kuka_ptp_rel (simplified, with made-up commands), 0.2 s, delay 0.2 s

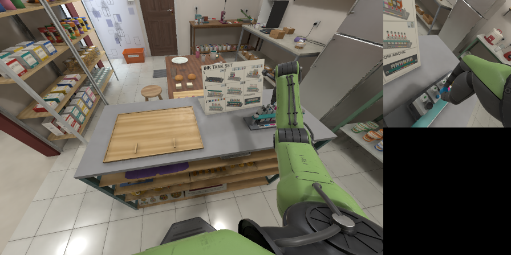R joints 52 40 63 -93 41, 588 -577 158, 0 1 -100, 37 -93 -1, 4, tips 13 33 125, 16 58 126, 7 45 65, -10 42 58. Torso joints 691. Base. Camera 126 -17 584, 65 -14 -75, -21 -98 0

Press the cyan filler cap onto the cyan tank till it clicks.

PTP_REL {A1 0.08, A2 -0.06, A3 -0.48, A4 0.31, A5 0.03}
GRIP(0.0)
